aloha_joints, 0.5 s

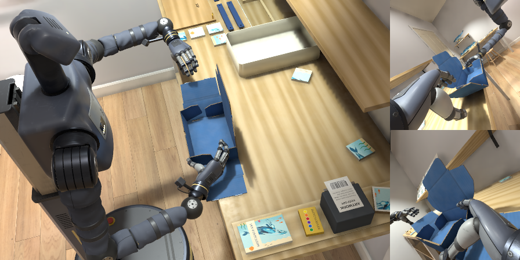R joints -9 13 -19 97 113 -37 -36, 417 13 847, -1 99 -15, 94 6 33, 96, tips 15 -20 119, 21 114 120, 6 115 120, -6 118 116, -28 107 100. L joints -3 56 8 83 128 -85 -92, 422 376 908, 19 -55 -81, -17 80 -58, 76, tips 15 -3 124, 21 -93 126, 4 -95 125, -13 -95 122, -28 -94 107. Torso joints 701. Base. Camera 350 -924 2030, 3 66 -75, 97 -19 -13
[-0.053, 0.975, 0.143, 1.452, 2.239, -1.482, -1.605, 0.79, 0.015, -0.003, 0.124, 0.021, -0.093, 0.126, 0.004, -0.095, 0.125, -0.013, -0.095, 0.122, -0.028, -0.094, 0.107, -0.160, 0.221, -0.333, 1.698, 1.978, -0.646, -0.623, 1.00, 0.015, -0.020, 0.119, 0.021, 0.114, 0.120, 0.006, 0.115, 0.120, -0.006, 0.118, 0.116, -0.028, 0.107, 0.100, 0.701, 0.000, 0.000, 0.000]

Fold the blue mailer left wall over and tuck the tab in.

[0.159, 0.759, 0.051, 1.000, 2.340, -1.736, -1.819, 0.56, 0.015, -0.012, 0.124, 0.021, -0.083, 0.126, 0.004, -0.082, 0.125, -0.013, -0.083, 0.122, -0.028, -0.087, 0.109, -0.156, 0.228, -0.343, 1.690, 1.974, -0.640, -0.594, 1.00, 0.014, -0.020, 0.119, 0.021, 0.114, 0.120, 0.004, 0.115, 0.120, -0.013, 0.113, 0.118, -0.028, 0.113, 0.096, 0.700, 0.000, 0.000, 0.000]
